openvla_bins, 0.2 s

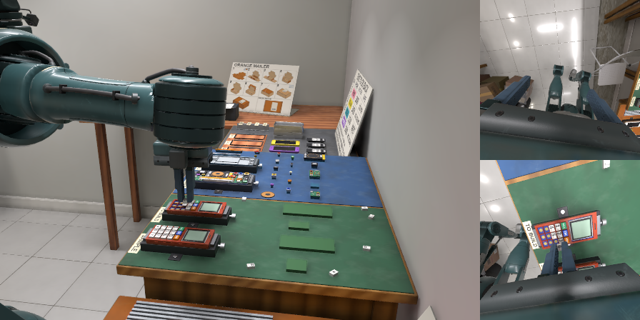R -114 74 868, 0 94 34, 99 5 -14, 9. L -560 -211 1042, 0 94 34, 88 16 -44, 110. Base. Camera 428, 0 -94 -34

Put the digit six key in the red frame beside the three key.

124 130 132 128 128 128 18 128 128 128 128 128 128 255 128 128 128
